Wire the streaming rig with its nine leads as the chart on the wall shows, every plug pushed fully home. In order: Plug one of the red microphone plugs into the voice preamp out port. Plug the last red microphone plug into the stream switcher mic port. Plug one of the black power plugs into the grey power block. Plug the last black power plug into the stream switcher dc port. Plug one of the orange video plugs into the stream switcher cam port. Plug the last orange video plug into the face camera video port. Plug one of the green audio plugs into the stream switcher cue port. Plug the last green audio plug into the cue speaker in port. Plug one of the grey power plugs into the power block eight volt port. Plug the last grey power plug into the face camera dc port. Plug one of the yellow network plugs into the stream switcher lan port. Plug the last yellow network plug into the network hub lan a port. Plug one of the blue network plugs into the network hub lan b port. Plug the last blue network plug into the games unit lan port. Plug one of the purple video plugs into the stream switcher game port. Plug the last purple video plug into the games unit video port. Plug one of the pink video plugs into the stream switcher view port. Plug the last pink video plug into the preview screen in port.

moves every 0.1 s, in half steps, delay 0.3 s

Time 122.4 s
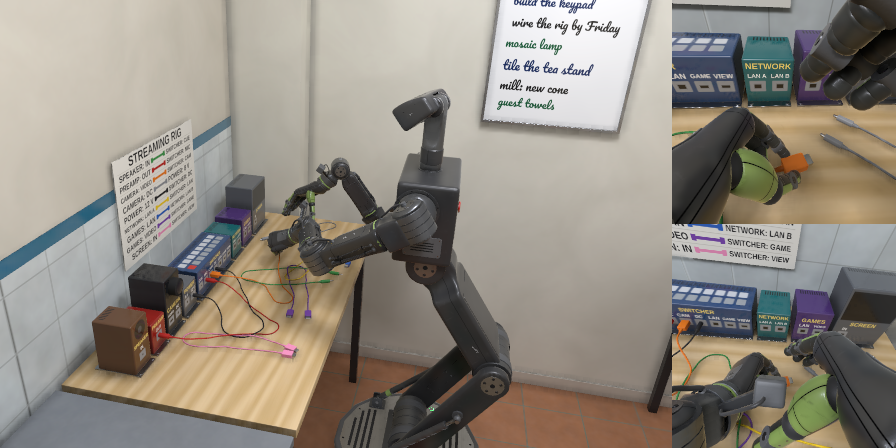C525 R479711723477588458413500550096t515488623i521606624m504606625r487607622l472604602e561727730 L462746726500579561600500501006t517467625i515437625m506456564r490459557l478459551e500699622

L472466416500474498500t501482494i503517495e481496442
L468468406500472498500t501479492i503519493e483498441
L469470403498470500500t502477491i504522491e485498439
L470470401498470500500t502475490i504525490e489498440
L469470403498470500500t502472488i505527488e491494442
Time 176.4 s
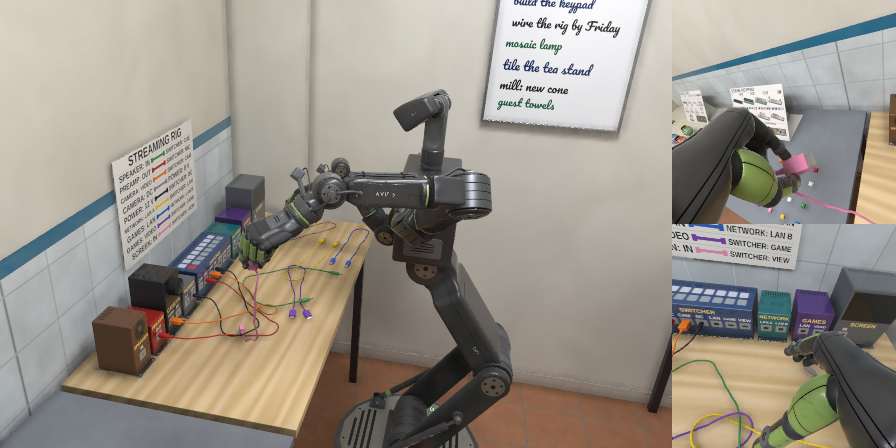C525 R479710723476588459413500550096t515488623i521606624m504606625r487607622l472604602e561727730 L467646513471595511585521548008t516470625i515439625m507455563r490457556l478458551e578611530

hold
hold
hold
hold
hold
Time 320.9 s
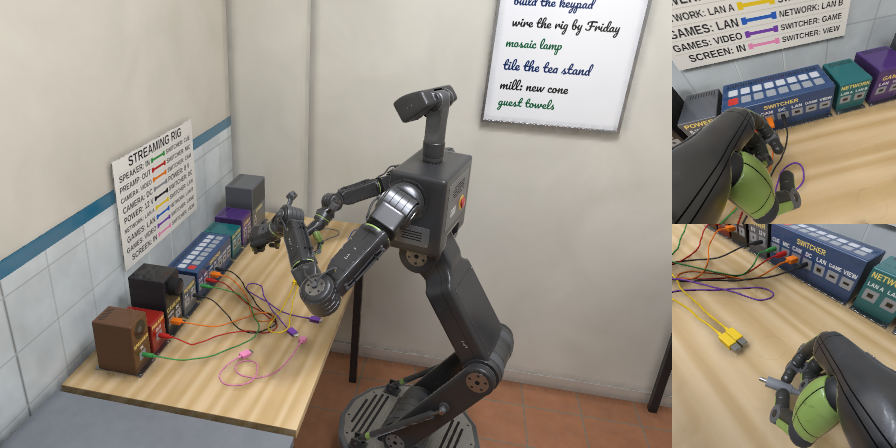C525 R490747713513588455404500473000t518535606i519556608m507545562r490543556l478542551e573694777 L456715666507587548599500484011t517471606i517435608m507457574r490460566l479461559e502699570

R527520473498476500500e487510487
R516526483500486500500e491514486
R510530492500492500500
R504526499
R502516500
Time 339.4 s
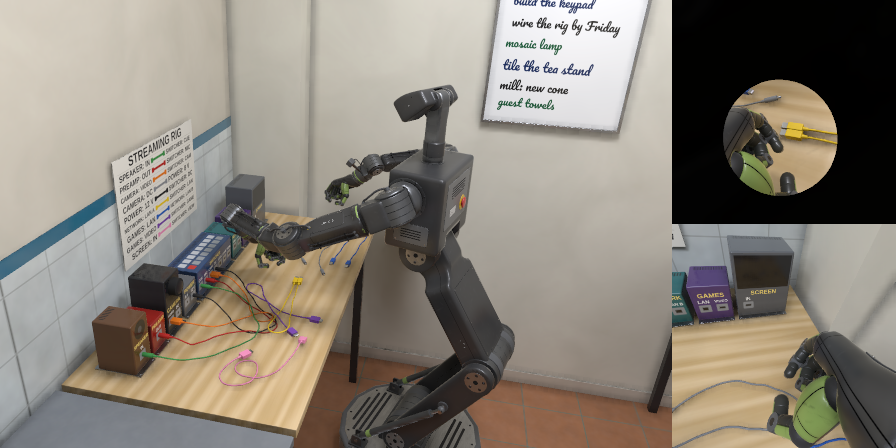C525 R511716766465588468433500574011t517529606i517565608m506544574r490541566l479539559e618674792 L461741681516595472412501452014t517474606i517432608m507457574r490460566l479461559e481690633

R496496493 B497485468
B499494487
hold
hold
hold
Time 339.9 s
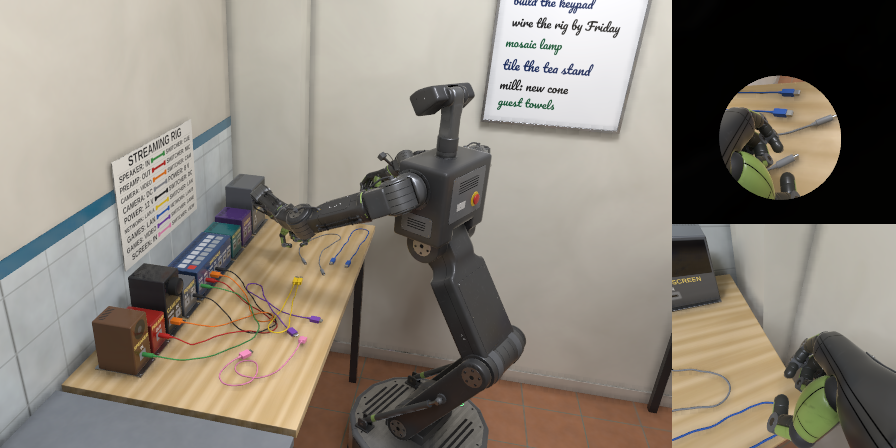C525 R542716789459588475448500585011t517529606i517565608m506544574r490541566l479539559e650674793 L478740715509595469405499470014t517474606i517432608m507457574r490460566l479461559e486690662

hold
hold
hold
hold
hold
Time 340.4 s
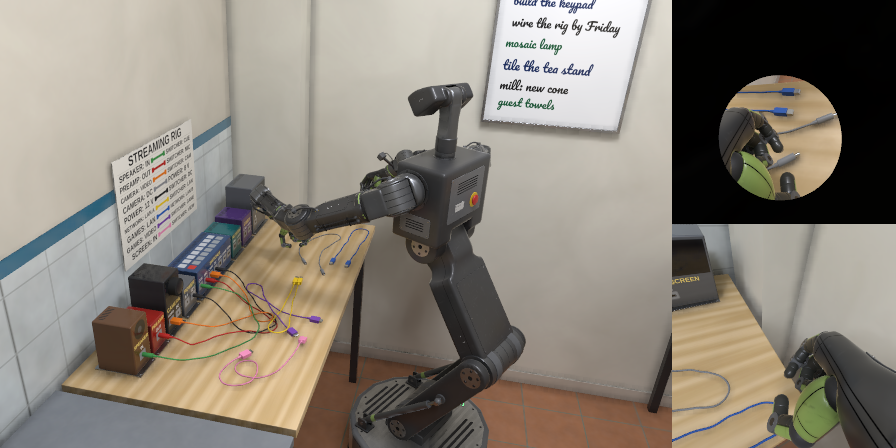C525 R541716789459588475448500586011t517529606i517565608m506544574r490541566l479539559e650674793 L477741714509595469405500470014t517474606i517432608m507457574r490460566l479461559e486690663

L506510501t500499500i500501500
L513524507500498500500t500496499i500504498m500500499r500500499
L518536510500496500500t500499500i500501500m500500501
L520538511500496500500t501495498i501505498m500500499r500500498l500500499
L520540511500496500500t500501501i500499501m500500501r500500501l500500501
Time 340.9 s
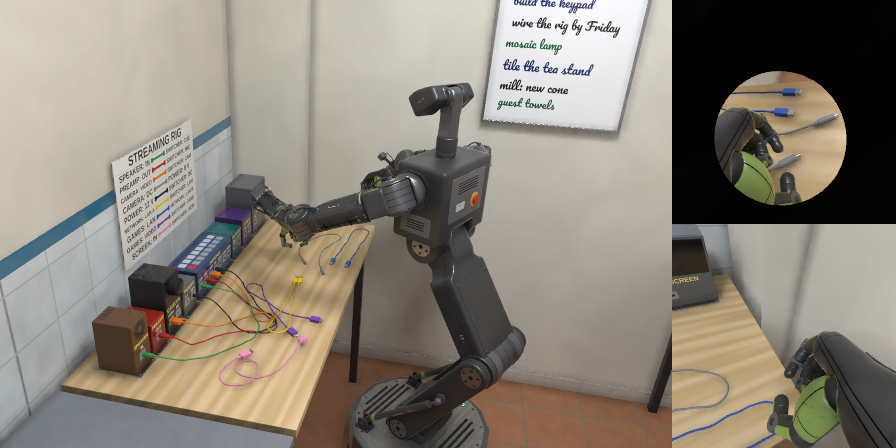C525 R541716789459588475448500586011t517529606i517565608m506544574r490541566l479539559e650674793 L477741715509595469405500470014t517473606i517433608m507457574r490460566l479461559e486690663

L519538508500496500500r500500501l500500501
L513534507
L507532504502498500500
L506528501
L502522499
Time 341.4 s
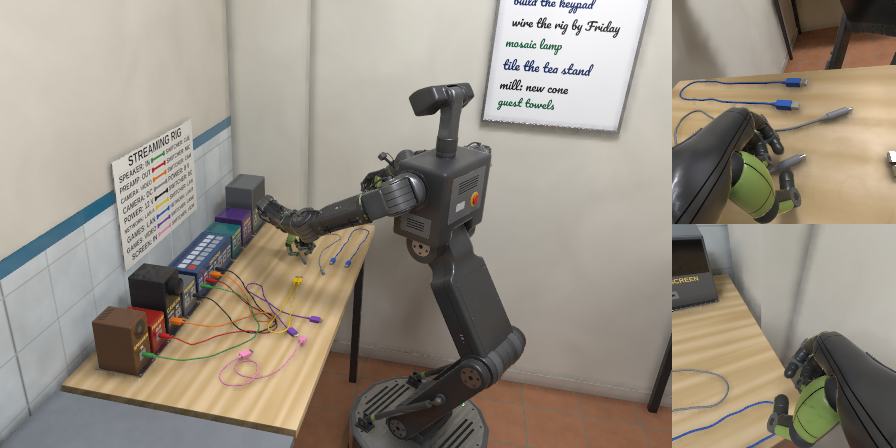C525 R542716789459588475448500586011t517529606i517565608m506544574r490541566l479539559e650674793 L482752718511594469406500466010t517471606i518435607m507457574r490460566l479461560e490694666

hold
L501504496
hold
hold
R500498498 Lt499495500i500505500
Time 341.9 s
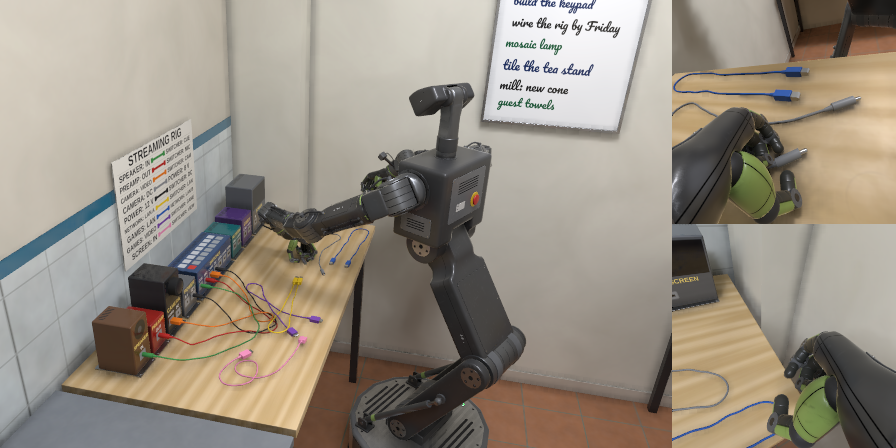C525 R542716789459588475448500586011t517529606i517565608m506544574r490541566l479539559e650674793 L483758719511595469406500465011t518472606i518434608m507457574r490460566l478461560e492696668

hold
hold
Lt500498501i501504501
Li501504501
Lt500502501i501504501
Lt499503500i500505500
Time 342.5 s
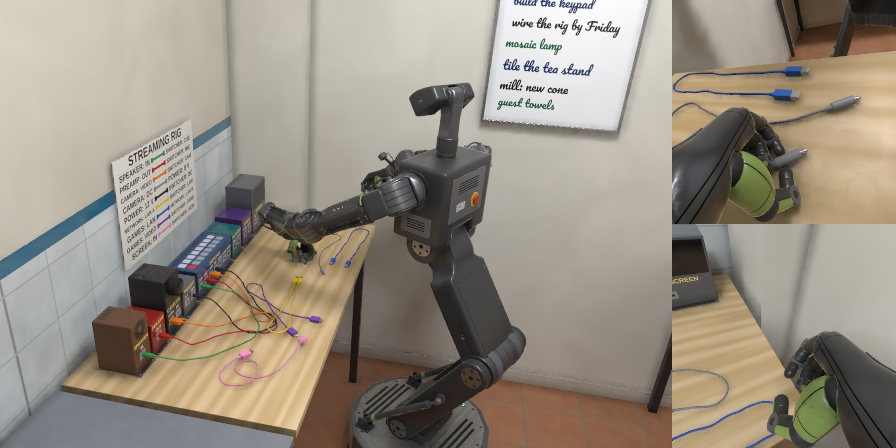C525 R542716789459588475448500586011t517529606i517565608m506544574r490541566l479539559e650674793 L483758719511595470406499465005t518468606i518438607m507457574r490460566l478461560e492696668

Li500505500
Li500505500
Lt500497500i500502499r500500499
Lt501489496i501507495m500500498r500500497l500500498
Lt502483492i503512491m500500497l501500497
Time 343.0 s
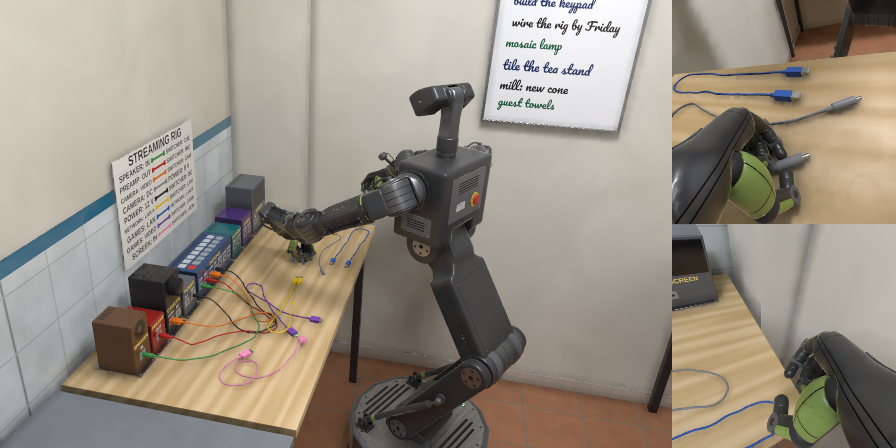C525 R542716789459588475448500586011t517529606i517565608m506544574r490541566l479539559e650674793 L484758719511595470406500466004t518469606i519444608m507457574r490460566l478461560e492696668

L501502496t502483491i503514490m500500497r500500497
Lt501483491i503516490m500500497r500500497l501499497
Lm500500497r500500497
Lm500500497r500500497l500500498
Lm500500497r500499497l500500498
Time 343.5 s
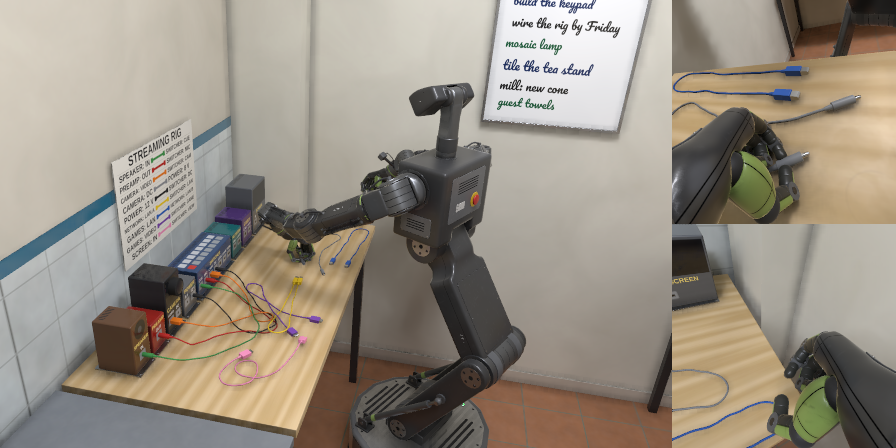C525 R542716789459588475448500586011t517529606i517565608m506544574r490541566l479539559e650674793 L483758719511595470406500466000t518466605i519445607m507457572r490460563l479461557e492696668

L503492497
L501476496m500500497r500499497l500499498
L501458496t502485492i503515491m500500497l500499498
L499448496t501490495i502511494m500500497r500499497l500499498
L498446491500494500500t501494497i501508496m500499498l500499498
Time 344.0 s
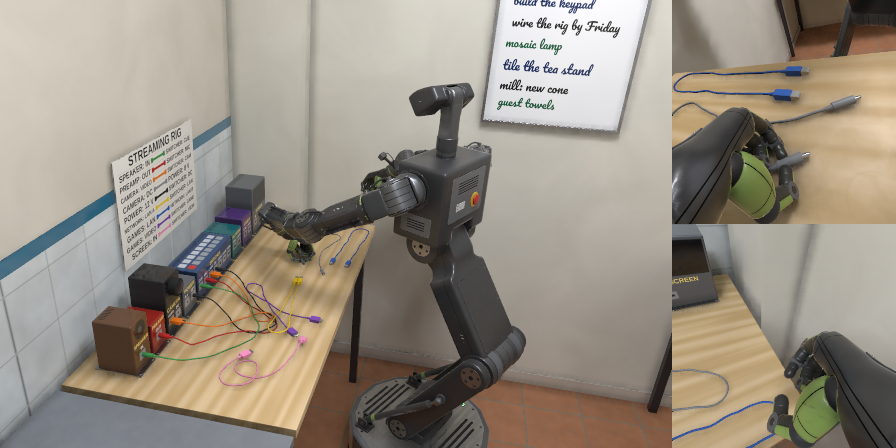C525 R542716789459588475448500586011t517529606i517565608m506544574r490541566l479539559e650674793 L483758719511595469406500465000t518465606i519445607m507457567r490459559l479460554e492696668

L491446484500484500500r500499499
L487458476500474500500m500499499r500499499
L482474469498466501500t501492496i502509495m500499499e481500442
L481486467498462501500t501493496i502508495
L481492465498462501500
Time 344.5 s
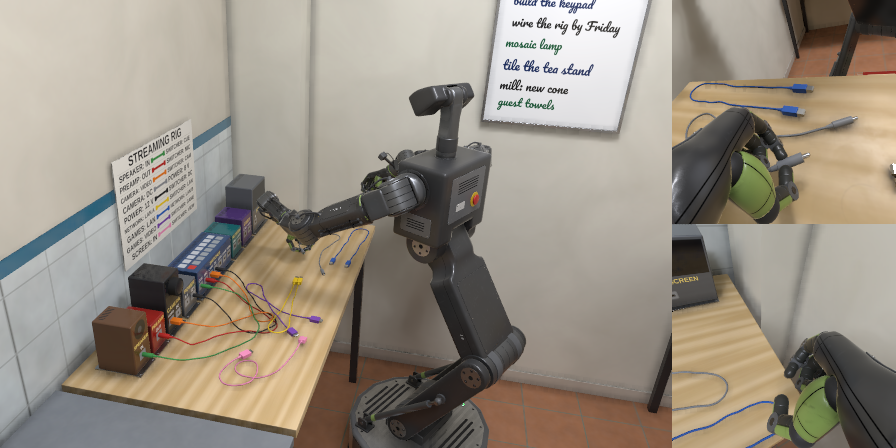C525 R542716789459588475448500586011t517529606i517565608m506544574r490541566l479539559e650674793 L482746718512595470408499461000t518466606i519445608m507456563r490458556l478458551e488695661

L481494467500462502500t500493496
L481494467500462502500
L481494467498462501500
L481494467498462501500
L481494467497462503500
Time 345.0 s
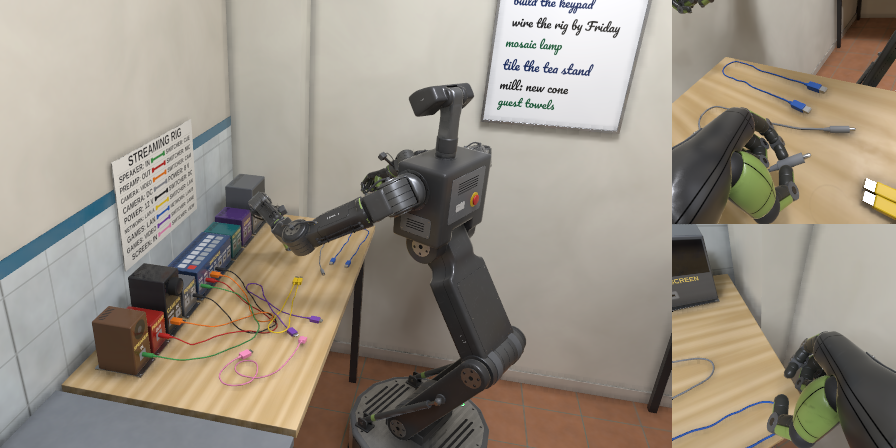C525 R542716789459588475448500586011t517529606i517565608m506544574r490541566l479539559e650674793 L478742710519595474426497433001t518466606i520445608m507455562r490457555l478458551e485696644

L483494467497462503500
L483494467498462501500
L481494467498464501500
L481494467498464501500
L483494467498462501500
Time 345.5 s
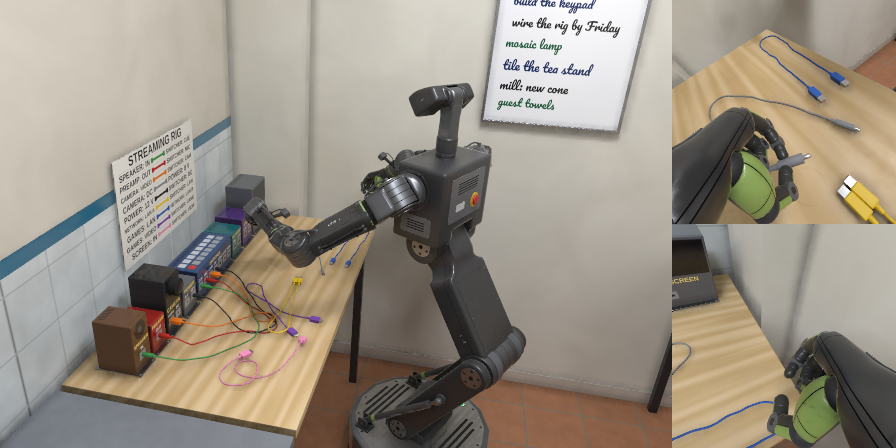C525 R542716789459588475448500586011t517529606i517565608m506544574r490541566l479539559e650674793 L473741702525595480454493411001t518466606i520445608m507455562r490457555l478458551e485697628

L483494467498462501500
L483494467496462501500
L483494467496462499500e509478451
L483494467498462500500
L483494467498462501500
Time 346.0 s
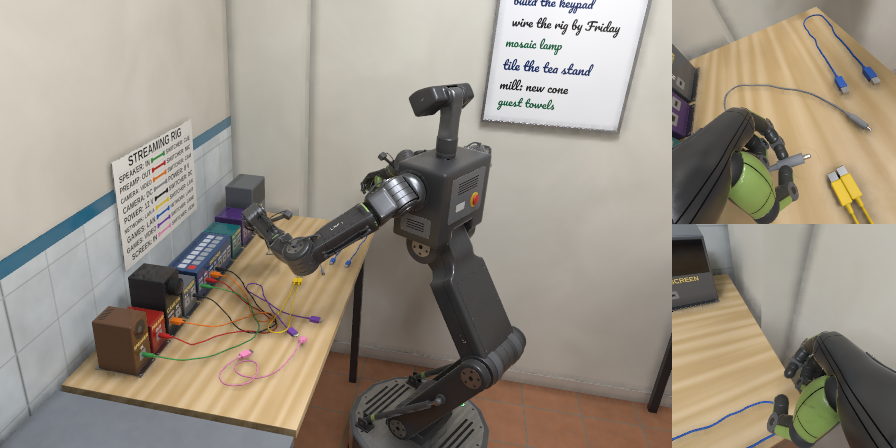C525 R542716789459588475448500586011t517529606i517565608m506544574r490541566l479539559e650674793 L468739694530595487488491401001t518466606i520445608m507455562r490457555l478458551e488695613

L483494467496464501500
L482492469496464499500
L482494469496462499500
L483494467496462499500
L483494467498462500500
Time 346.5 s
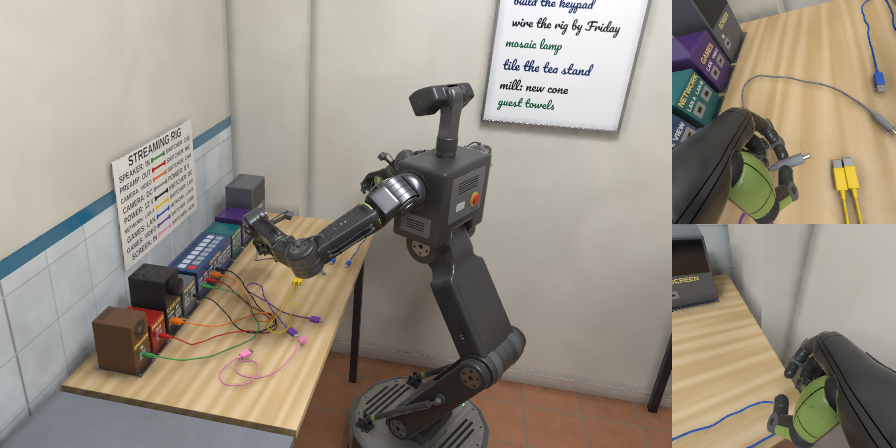C525 R542716789459588475448500586011t517529606i517565608m506544574r490541566l479539559e650674793 L463738685533594495523487403001t518466606i520445608m507455562r490457555l478458551e491689600

L485494468498462500500t502493496
L485494468496462499500
L484494470496462499500
L482494469496464499500
L487496476498472500500
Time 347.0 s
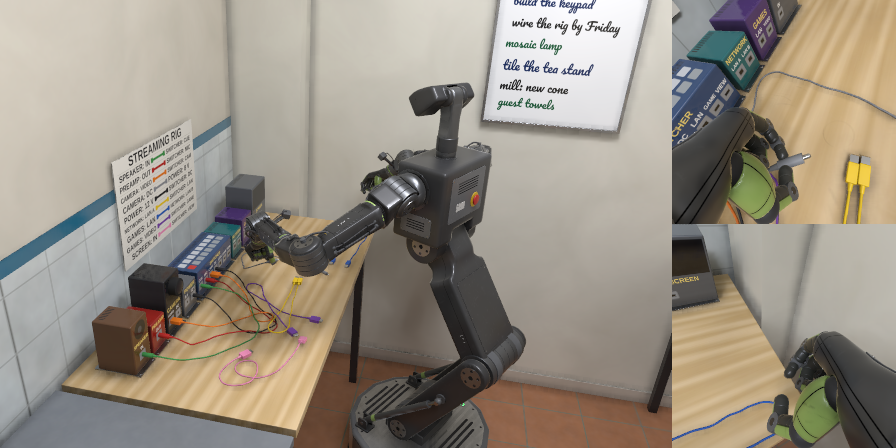C525 R542716788459588475448500586011t517529606i517565608m506544574r490541566l479539559e650674793 L458737677534594504555484418001t518466606i520445608m507455562r490457555l478458551e494681591

L494498488498486500500
L503498497
L502498499500500500500
L502498499
hold
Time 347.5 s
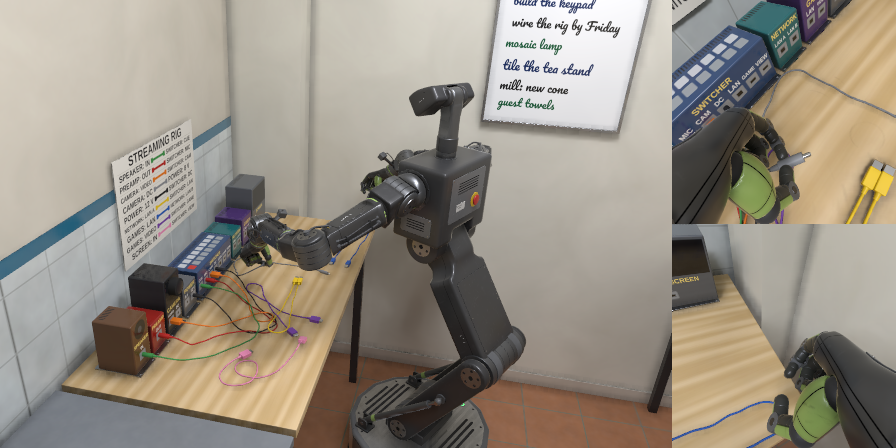C525 R542716788459588475448500586011t517529606i517565608m506544574r490541566l479539559e650674793 L454737671532594511574482436001t519466606i520445608m507455562r490457555l478458551e496674586

hold
hold
L502496500
L503496503
hold
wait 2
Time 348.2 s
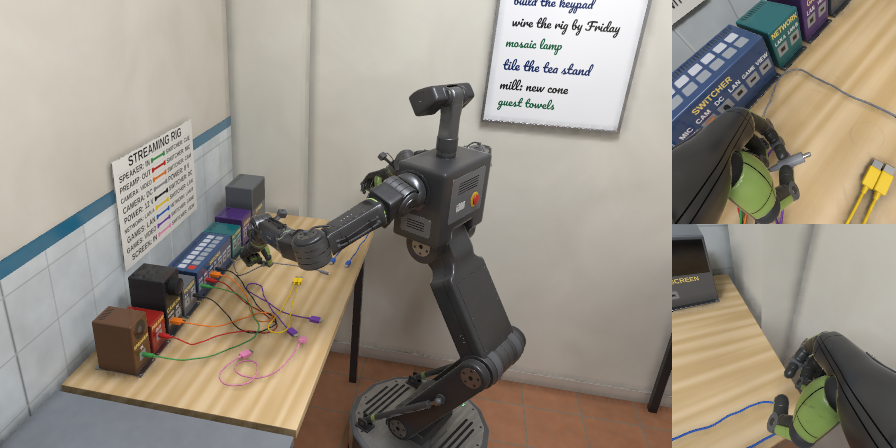C525 R541716788459588475448500586011t517529606i517565608m506544574r490541566l479539559e650674793 L454736671532594511574482436001t519466606i520445608m507455562r490457555l478458551e496674586

L493498486498484500500
L486500472499468498500
L485500468499462498500
L485500468499462498500
L484500470499462498500
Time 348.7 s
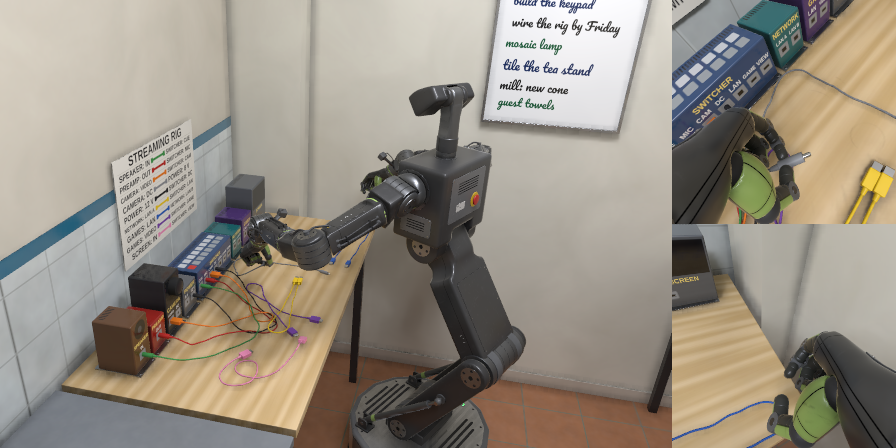C525 R541716789459588475448500586011t517529606i517565608m506544574r490541566l479539559e650674793 L454736670532594512577481439001t519466606i520445608m507455562r490457555l478458551e496674585

L484502470497462497500
L484502470497462497500
L485502468499462498500
L485500468499462498500
L484502470499462498500
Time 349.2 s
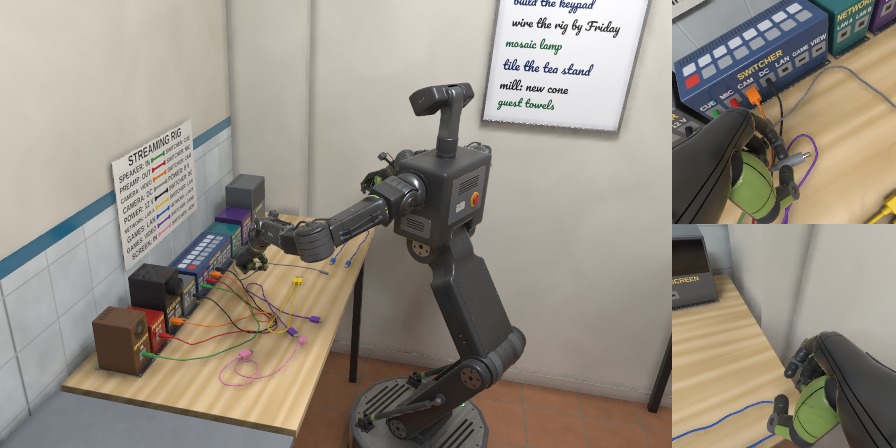C525 R542716789459588475448500586011t517529606i517565608m506544574r490541566l479539559e650674793 L449737662529593521593478470001t519466606i520445608m507455562r490457555l478458551e497667582

L484502470499464498500
L484502470499464498500
L485500468499462496500
L485500468499462496500
L484500470499462498500
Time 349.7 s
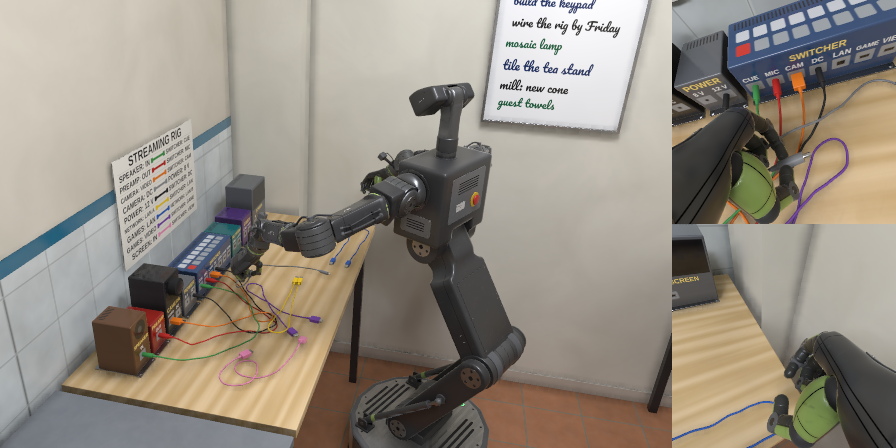C525 R541716788459588475448500586011t517529606i517565608m506544574r490541566l479539559e650674793 L444738655522593529597476504001t519466606i520445608m507455562r490457555l478458551e498663581

L484502470500462498500
L484502470501462496500
L484502470501462496500
L486500470500462498500
L486500470500464498500
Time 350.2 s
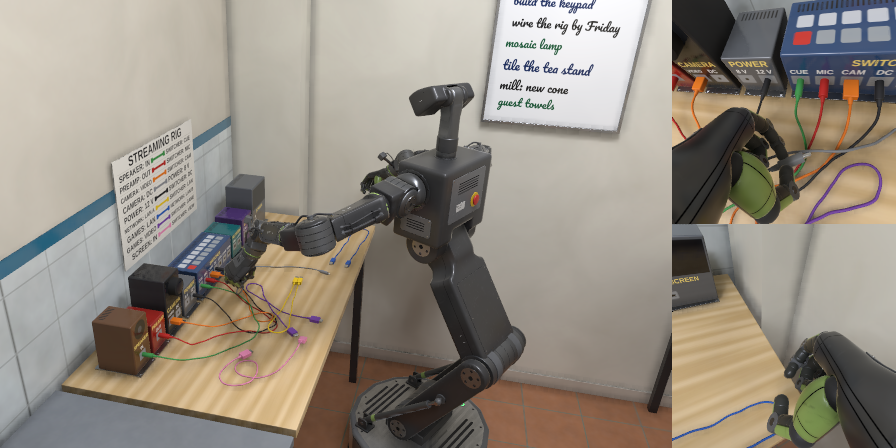C525 R541716789459588475448500586011t517529606i517565608m506544574r490541566l479539559e650674793 L439739647514593535589473537001t519466606i520445608m507455562r490457555l478458551e498662580

L484500470500464498500
L484502470501462496500
L484500472501462496500
L484500472500462498500
L484502470502462499500
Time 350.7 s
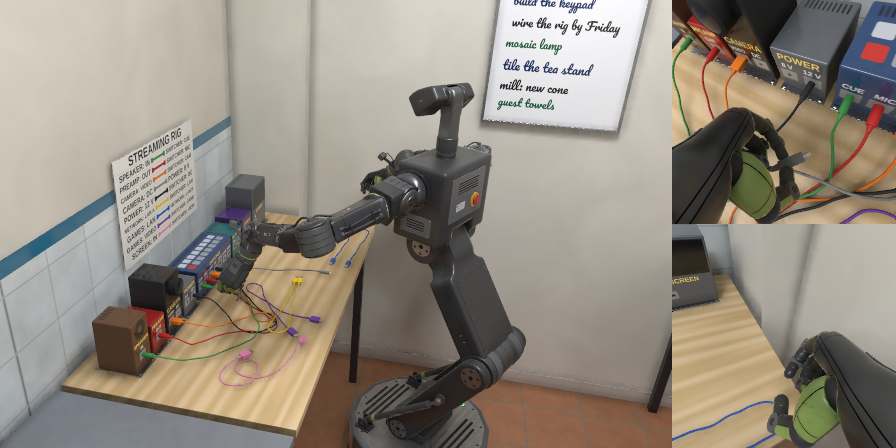C525 R541716788459588475448500586011t517529606i517565608m506544574r490541566l479539559e650674793 L434740639503592539570470565001t519466606i520445608m507455562r490457555l478458551e498664581

L486502470502464499500
L484502472502464499500
L482504473502464499500
L472512477502468499500
L467522484500474500500
